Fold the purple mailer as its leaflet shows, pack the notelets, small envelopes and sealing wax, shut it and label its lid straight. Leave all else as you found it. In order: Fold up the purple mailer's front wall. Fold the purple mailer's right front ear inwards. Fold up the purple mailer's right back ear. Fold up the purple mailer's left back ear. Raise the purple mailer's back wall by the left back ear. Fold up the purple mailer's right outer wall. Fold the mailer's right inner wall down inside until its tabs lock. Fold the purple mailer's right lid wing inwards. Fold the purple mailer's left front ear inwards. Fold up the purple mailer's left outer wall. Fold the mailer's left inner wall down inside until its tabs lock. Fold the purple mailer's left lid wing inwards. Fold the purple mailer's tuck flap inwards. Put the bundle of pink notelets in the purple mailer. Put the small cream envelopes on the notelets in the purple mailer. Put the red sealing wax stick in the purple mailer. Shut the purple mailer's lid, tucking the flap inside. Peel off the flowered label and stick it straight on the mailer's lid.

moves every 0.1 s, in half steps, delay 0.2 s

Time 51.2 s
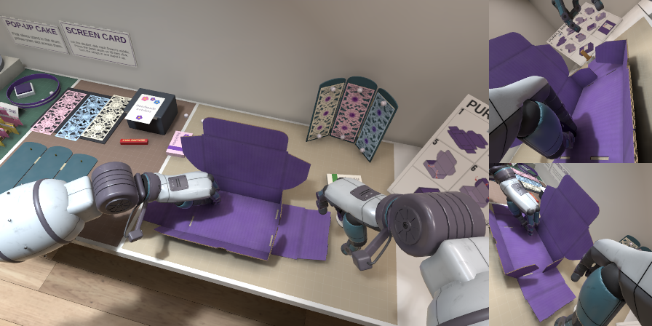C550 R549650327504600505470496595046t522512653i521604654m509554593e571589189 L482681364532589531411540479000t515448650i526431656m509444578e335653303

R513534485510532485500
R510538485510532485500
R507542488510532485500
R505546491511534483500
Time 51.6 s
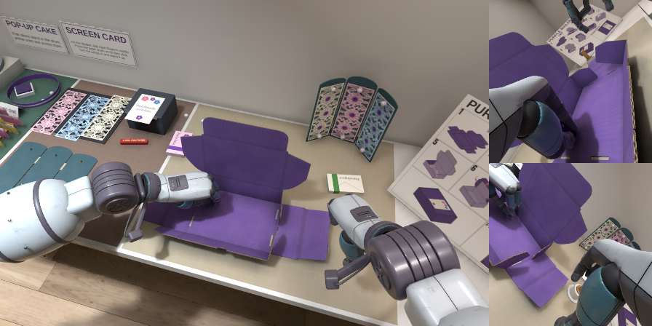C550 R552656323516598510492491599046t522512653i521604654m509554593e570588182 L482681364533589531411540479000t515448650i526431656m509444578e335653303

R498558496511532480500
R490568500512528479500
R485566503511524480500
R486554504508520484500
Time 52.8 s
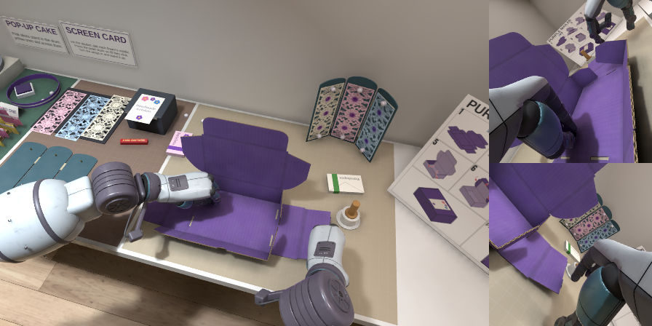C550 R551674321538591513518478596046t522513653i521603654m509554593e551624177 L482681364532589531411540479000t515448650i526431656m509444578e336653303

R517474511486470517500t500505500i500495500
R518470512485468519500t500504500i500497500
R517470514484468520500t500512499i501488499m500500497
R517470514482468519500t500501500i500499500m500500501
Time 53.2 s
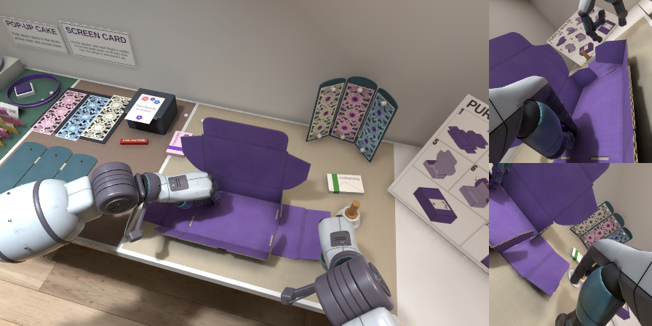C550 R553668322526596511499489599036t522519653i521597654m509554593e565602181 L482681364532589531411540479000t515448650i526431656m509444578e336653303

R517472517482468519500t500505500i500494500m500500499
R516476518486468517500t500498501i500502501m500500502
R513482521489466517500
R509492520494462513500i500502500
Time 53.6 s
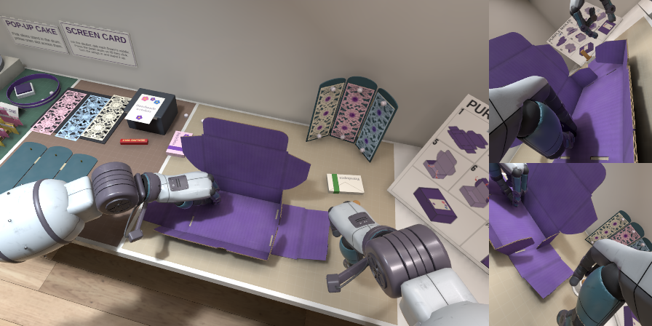C550 R555661325513599504477499597028t522524653i522591654m509554592e572587188 L482681364532589531411540479000t515448650i526431656m509444578e336653303

R506496521497460510500
R506500521499462507500
R505500525499462507500
R504504524499460507500
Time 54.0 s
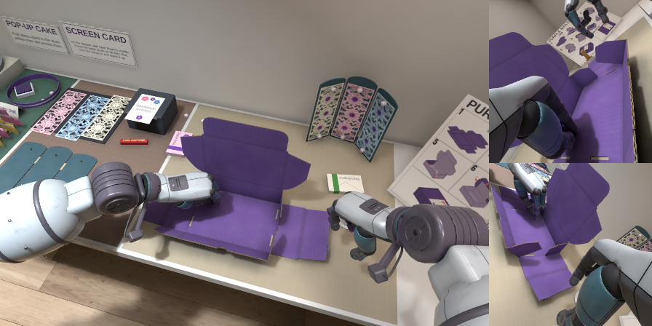C550 R556659328504600504452498587030t522523653i522593655m509554593e571593195 L482681364532589531411540479000t515448650i526431656m509444578e336653303

R504506524499460507500
R505508522499462507500
R505510522499462507500t500503500i500499500
R505514519504466511500t500506500i500496500
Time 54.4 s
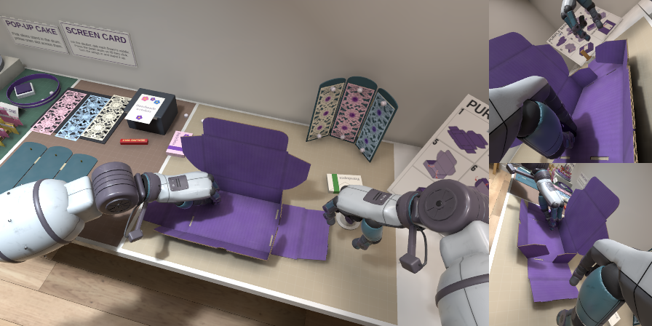C550 R557660332497600505429494570030t522523653i522593654m509554593e568603205 L482681364532589531411540479000t515448650i526431656m509444578e336653303

R506518518508470519500
R507522516509474523500i500496500
R506524518511476527500t500502500
R504526517511476527500t500509498i501491499m500500497
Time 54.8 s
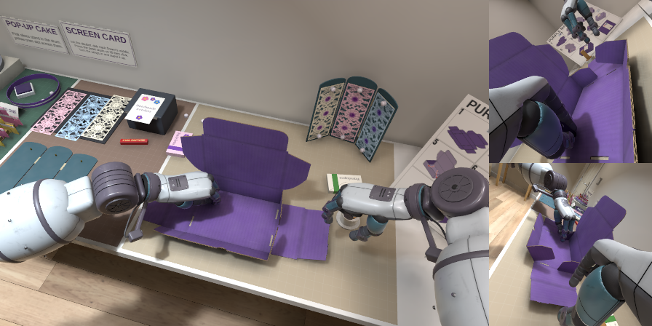C550 R557663336483598509416481551023t522529653i522589655m509554593e564611215 L482681364532589531411540479000t515448650i526431656m509444578e336653303

R504530514511476527500t499500500i500498500m499500500
R504530514511476527500t500505499i501495499m500500499
R504530514510476526500t500494501i500504501m500500502
R495530516501480521500t500492500i499507500m500500501
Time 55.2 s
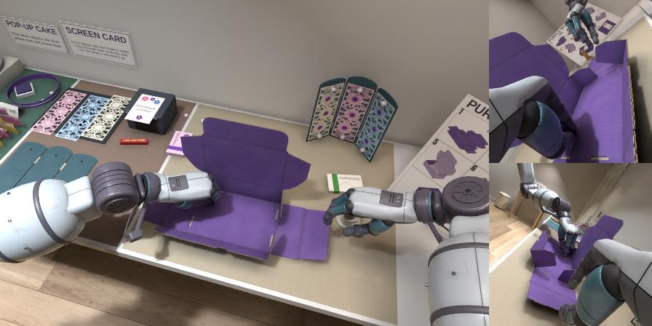C550 R557667338461591514415459533017t521532653i523585654m508554592e558619228 L482681364532589531411540479000t515448650i526431656m509444578e336653303

R485528516490486515500t500488500i499511500
R476522514484492507500t500491500i499509500
R476518511482498500500
R478526508486500499500
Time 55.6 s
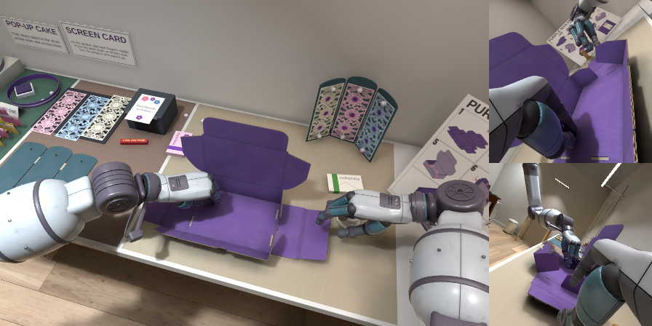C550 R553672340448585506418448526031t521522653i522594654m508554593e552621241 L482681364532590531411540479000t515448650i526431656m509444578e336653303

R484532507496500499500t500499500
R486528504507506495500
R489514501516514490500
R490504497520518485500
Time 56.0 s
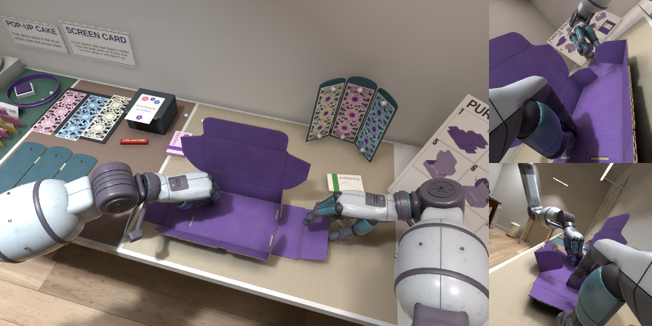C550 R549677341450586504418451529034t521520653i522596655m508554593e551624241 L482681364532590531411540479000t515448650i526431656m509444578e335653303

R487502497523518485500e514508413
R486504499521516486500
R488504498522514489500
R495496496514498501500
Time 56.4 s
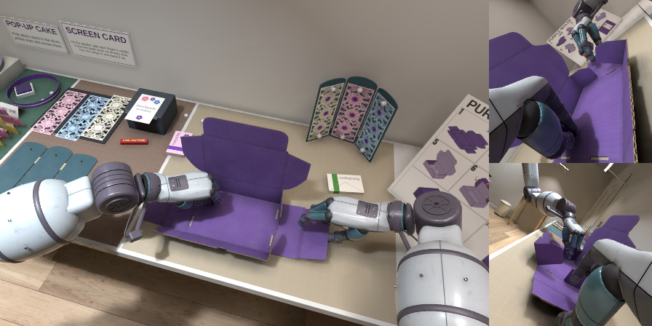C550 R546677341461590522416456532034t521520653i522596655m508554593e553626225 L482681364532589531411540479000t515448650i526431656m509444578e335653303

R503486497505482512500
R506490502500482513500
R502500504
hold
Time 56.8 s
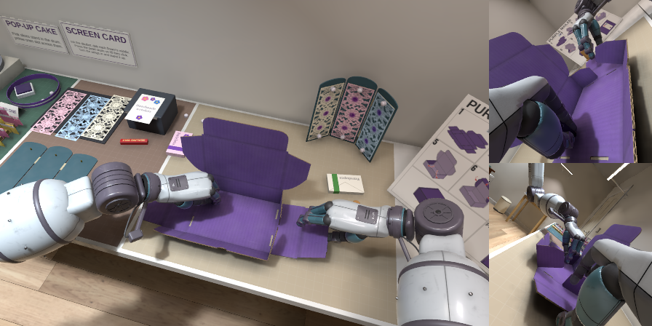C550 R546675340456586525416451523034t521520653i522596655m508554593e553627225 L482681364532589531411540479000t515448650i526431656m509444578e335653303

hold
R503502503500500500500
hold
R500500503503506500500
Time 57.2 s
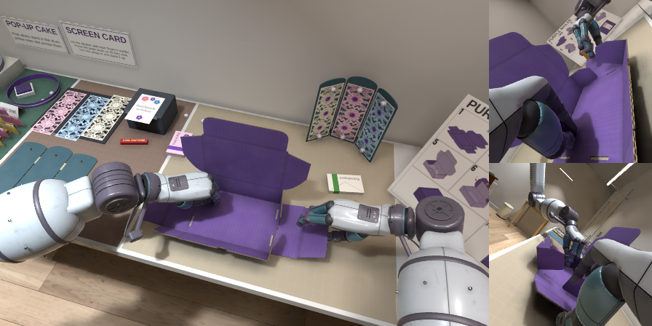C550 R545675340456586525416450523034t521520653i522596655m508554593e553627226 L482681364532589531411540479000t515448650i526431656m509444578e336653303

R499492504504518498500
R496482505504520495500
R494474508501514493500
R490468510496506489500
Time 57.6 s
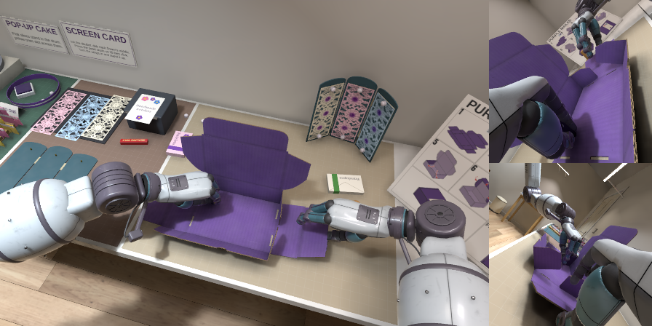C550 R545673340460586530418451529034t521520653i522596655m508554593e553627219 L482681364532590531411540479000t515448650i526431656m509444578e335653303

R484464510493500489500e522472495
R477458512492496491500
R471456513491494492500
R462452518491494492500
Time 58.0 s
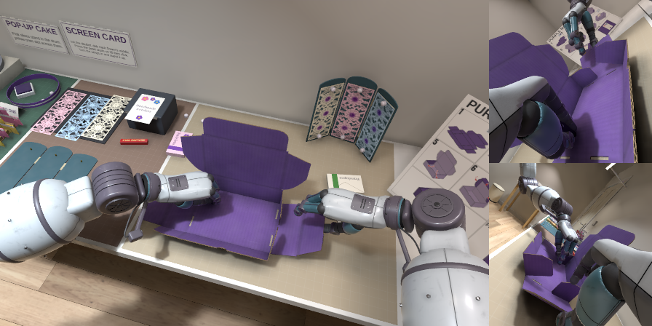C550 R542665342467591527415459532035t521520653i522596655m508554593e557622217 L482681364532589531411540479000t515448650i526431656m509444578e336653303

R454452519489494494500
R445456520489492494500
R438464522489492491500
R435474522488490490500
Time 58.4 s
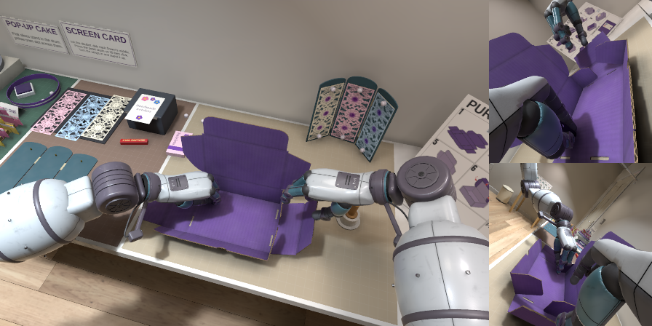C550 R532654345471594519411466531035t521519653i522596655m508554593e559618223 L482681364532589531411540479000t515448650i526431656m509444578e335653303

R435482522488490493500
R457490514489498494500t500497500i500504500
R496492499491512492500t500493500i500507500e514480493
R533492485492522488500
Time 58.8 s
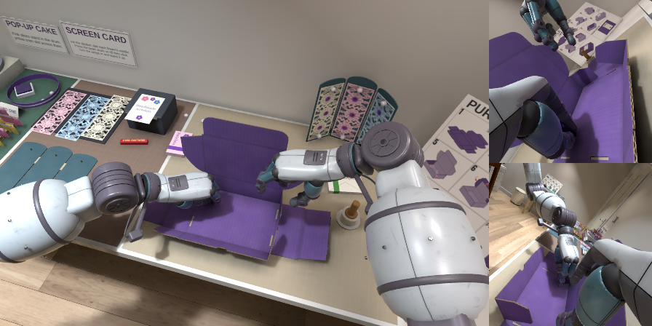C550 R519650348477597510407475529035t521519653i522597655m508554593e558618231 L482681364532589531411540479000t515448650i526431656m509444578e336653303

R547492477492528488500
R552492475490532487500
R550492477490534484500
R547496477490534487500
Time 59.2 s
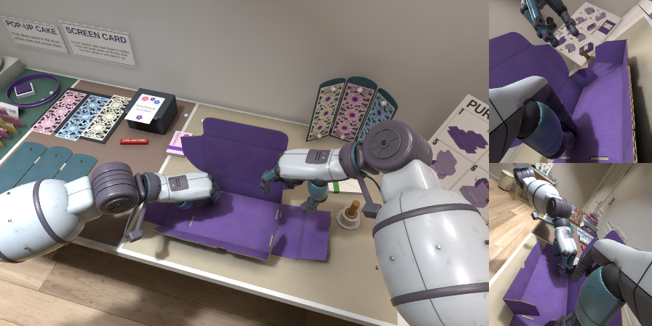C550 R528647343488599506413486547045t521513653i522603655m508554593e564610222 L482681364532589531411540479000t515448650i526431656m509444578e335653303

R545500477493534489500
R542502475496534492500
R537504476500536497500
R535508477501536498500
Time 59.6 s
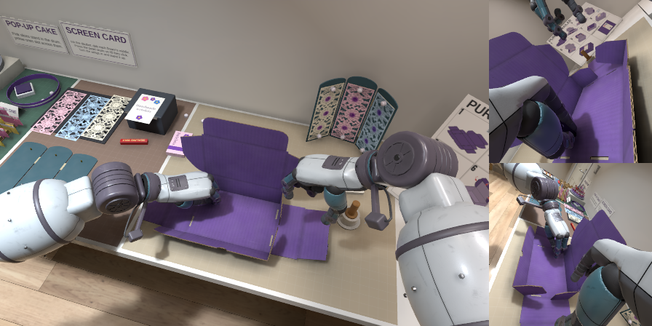C550 R537646337498600503427497568045t521513653i522603655m508554593e568602211 L482681364532589531411540479000t515448650i526431656m509444578e335653303

R533510475501538498500
R532510474501538498500
R530514476503536500500
R529518477503536497500
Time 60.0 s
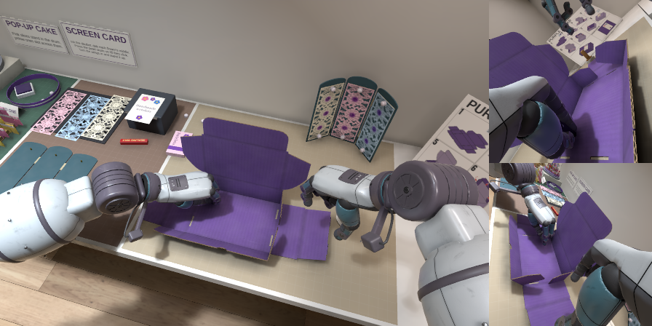C550 R545647331501600504451497587045t521513653i522603655m508554593e572592198 L482681364533589531411540479000t515448650i526431656m509444578e335653303

R526522477504536495500
R522524479506536492500
R519528480507534488500
R517532483509532486500e504460480
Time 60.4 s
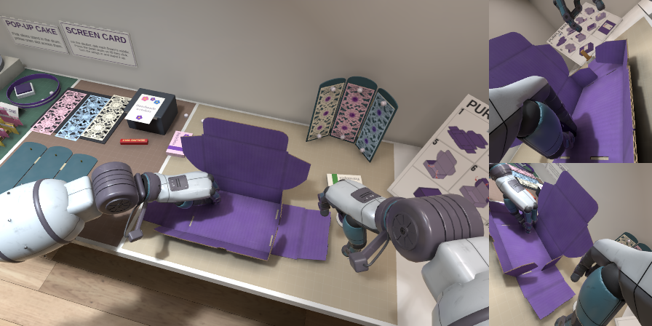C550 R550651326505600506473496596045t521513653i522603655m508554593e574580189 L482681364532589531411540479000t515448650i526431656m509444578e335653303

R513536485510532485500
R507538488510532485500
R505542491510532485500
R501550496512532482500
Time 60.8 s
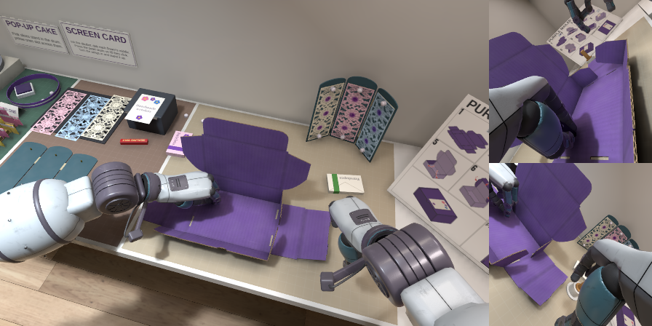C550 R552657322517598510495491599045t521513653i522603655m508554593e574576185 L482681364532589531411540479000t515448650i526431656m509444578e335653303

R494566498512530479500
R488570498512528479500
R487562503511522480500e447624493
R489542504506516487500
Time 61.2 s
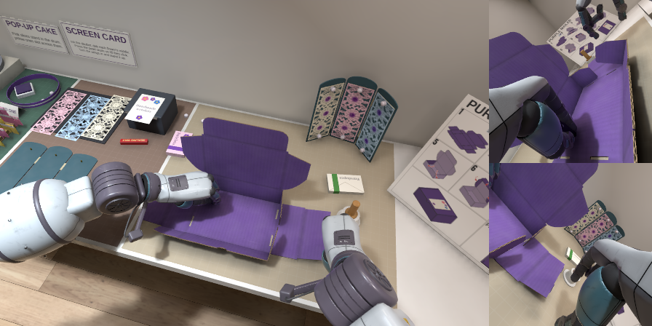C550 R552669321532594513514481597045t521513653i522603655m508554593e566599181 L482681364532589531411540479000t515448650i526431656m509444578e335653303

R495522506
R501508506500502497500
hold
R502504501
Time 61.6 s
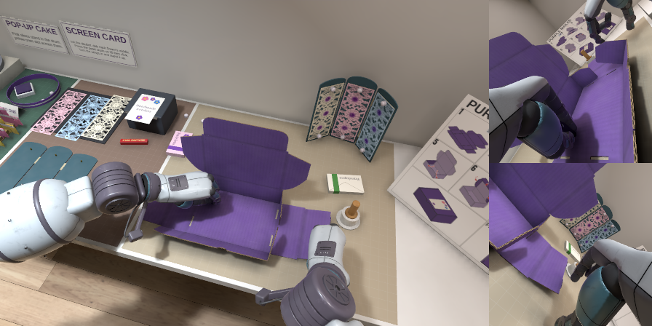C550 R551674321539591513520477595045t521513653i522603655m508554593e561610181 L482681364532589531411540479000t515448650i526431656m509444578e336653303

R503498503497496503500t500506500i499497500
R508490506495488506500t500507500i499495500
R512482510491480511500i500495500
R515476510486472514500t500501500i500499500
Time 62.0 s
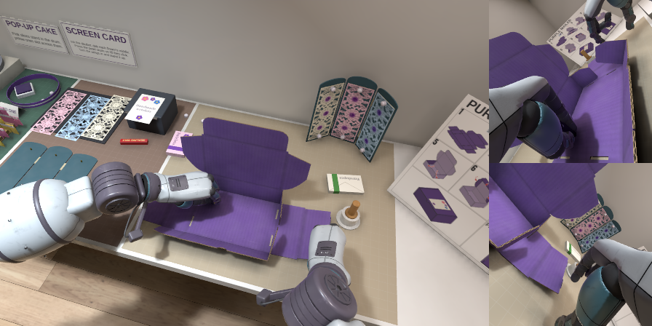C550 R551673321537592514516479596040t521517653i521601655m508554593e563606182 L482681364532589531411540479000t515448650i526431656m509444578e336653303

R517472511483468517500t500506500i501493500m500500499
R517470514484468520500t500499500i500499500m501500500
R517470514484468520500t500504500i500495500m500500499
R517470514484468520500t500498500i500501500m500500501
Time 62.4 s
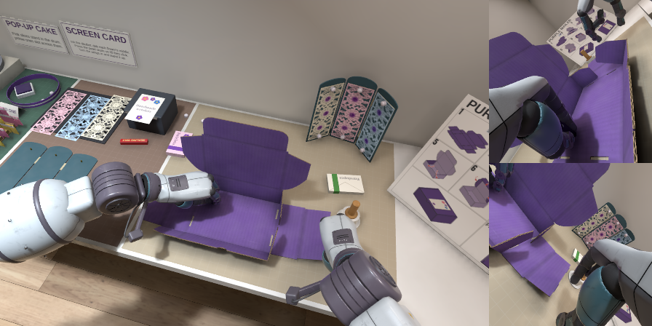C550 R554666323522597509494492599033t521521653i522596655m509554592e571587186 L482681364532589531411540479000t515448650i526431656m509444578e336653303

R514474517485468519500t500502500i500497500
R513480521486466517500t501504500i501495500m500500499
R509488523491464514500t500501500i500499500m500501500
R508494522495462512500t500503500i500496500m500500499
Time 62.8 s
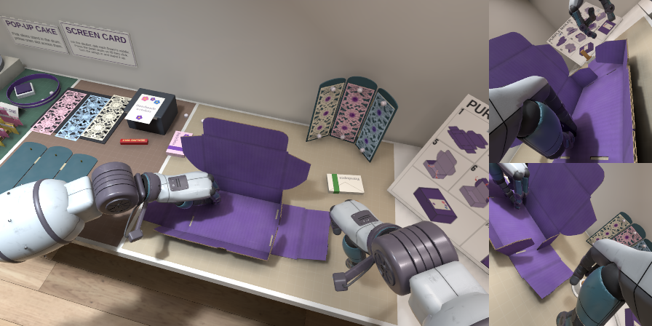C550 R556660326509599503471499596029t522523653i522592655m509554592e574580191 L482681364532589531411540479000t515448650i526431656m509444578e336653303

R505500519498462509500t500499500i500501500m500500501
R504500521499460507500i500501500
R505502522499460507500t500499500
R507504524499460507500
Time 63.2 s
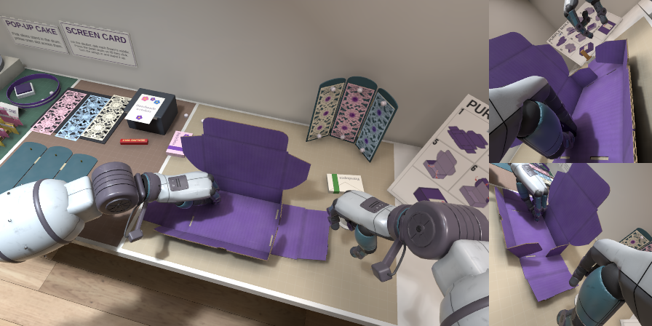C550 R556659329502600505445497584030t521523653i522593655m509554593e573588196 L482681364532589531411540479000t515448650i526431656m509444578e336653303

R505508522501462506500
R505510522501462506500
R504512521501464508500t500504500i500496500
R506514521503468515500t500505500i500495500
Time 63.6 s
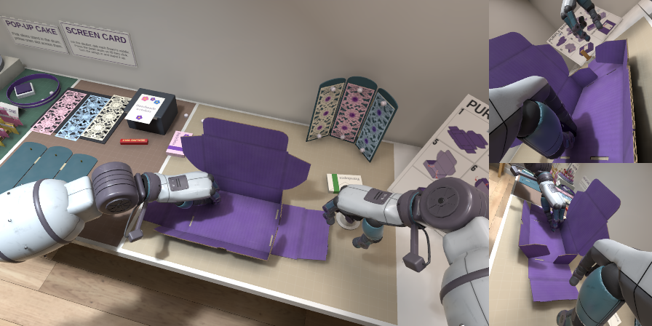C550 R557660333496600505427494568030t521523653i522593655m509554593e570598206 L482681364532589531411540479000t515448650i526431656m509444578e336653303

R506518518508472522500t500505500i500495500
R507524516513474526500t500502500
R506528515513476526500t501511498i502489498m500500497
R504528514511476527500t500502500i500499500m499500500
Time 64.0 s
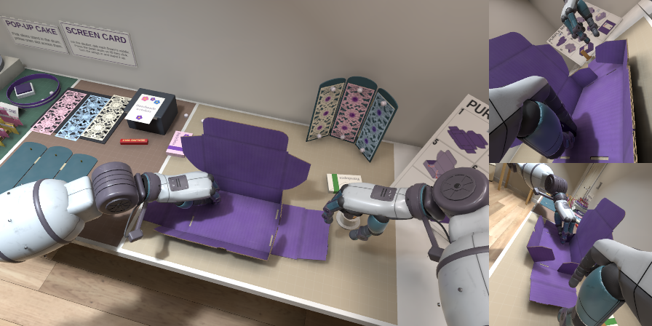C550 R557663336480597510416478549023t522528653i522588655m509554593e565608216 L482681364532589531411540479000t515448650i526431656m509444578e336653303

R504528514511476527500t500505499i501494499m500500499
R506530515511476527500t499496501i499504501m500500502
R500532516505478525500t499494500i499506500
R489530517495484519500t499490501i498510501
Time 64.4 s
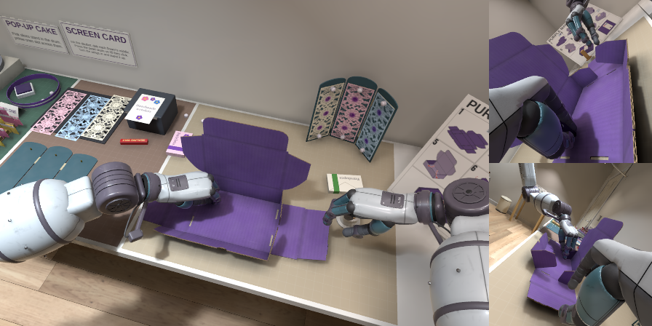C550 R557669339456588514416453529017t522531653i523584654m508554592e559617229 L482681364532589531411540479000t515448650i526431656m509444578e336653303

R480524515487490510500t500490500i499510500
R476518511482494503500i499507500
R477520509482498500500
R481528508
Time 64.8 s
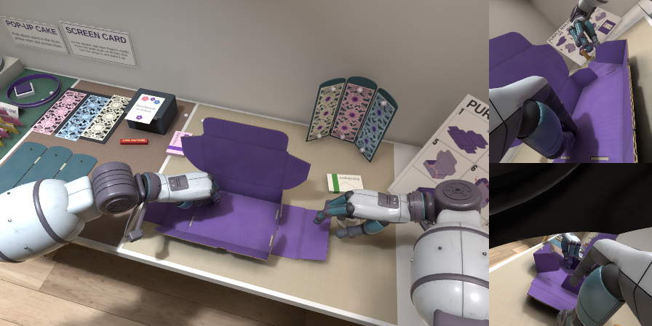C550 R553672340448585505418449527032t521522653i522595655m508554593e554619241 L482681364532589531411540479000t515448650i526431656m509444578e336653303

R485528506501504496500
R487518503513510490500
R488508498519516487500e518506424
R487504497521518487500e519504417
